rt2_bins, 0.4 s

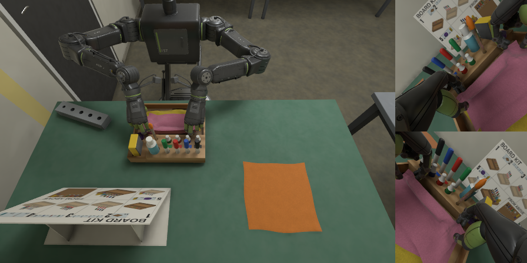R 557 -82 58, -1 0 -100, 98 21 -1, 23, tips 15 28 124, 24 66 125, 7 66 125, -10 40 65, -21 39 58. L 561 113 59, 0 0 -100, -97 24 0, 24, tips 15 -28 125, 24 -66 125, 7 -68 126, -10 -40 65, -21 -39 58. Base. Camera 1004 161 760, -51 -3 -86, -2 100 -2

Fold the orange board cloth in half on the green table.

0 121 128 150 128 128 138 194 128 128 128 128 128 128 128 126 128 128 128 130 128 128 128 121 128 151 128 128 126 194 128 128 128 128 128 128 127 133 127 128 128 128 128 128 128 128 128 128
